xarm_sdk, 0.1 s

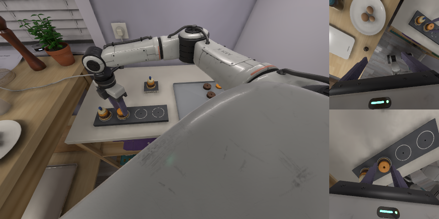R 517 -116 61, 0 0 -100, -98 -22 0, 50. L 428 241 317, 0 0 -100, 0 -100 0, 128. Base. Head -42 53. Camera 125 -50 511, 45 -40 -80, -67 -74 0
right.set_servo_cartesian([517.0, -115.6, 61.5, 179.9, 0.2, -77.3])
right.set_gripper_position(333)
left.set_servo_cartesian([427.5, 241.4, 317.0, 179.9, 0.0, 0.1])
left.set_gripper_position(850)
base.move(0.0, 0.0, 0.0)
head.move(-42.0, 53.0)

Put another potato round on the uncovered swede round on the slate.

right.set_servo_cartesian([515.7, -118.5, 81.5, 180.0, 0.2, -77.3])
base.move(-0.1, 0.0, 0.0)
head.move(-41.9, 53.0)
